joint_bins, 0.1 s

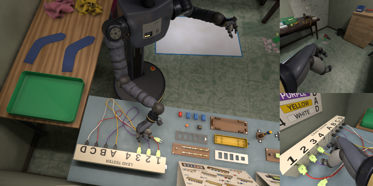R joints 29 7 -19 83 -35 -96 126, 637 -302 114, 62 -16 -77, -26 -97 -1, 21, tips 15 21 124, 15 73 126, 6 43 73, -10 41 64, -22 39 58. L joints -29 33 47 144 6 -106 107, 287 558 247, 57 25 -78, 40 -92 0, 21, tips 15 -22 124, 16 -73 126, 7 -43 74, -10 -41 66, -22 -39 60. Torso joints 733. Base. Camera 825 -459 1383, -35 20 -92, 45 89 2

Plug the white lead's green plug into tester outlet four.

124 134 124 137 136 133 122 56 128 128 128 128 128 128 128 128 128 128 128 128 128 128 128 128 128 128 128 128 128 128 57 128 128 128 128 128 128 128 128 128 128 128 128 128 128 128 128 128 128 128
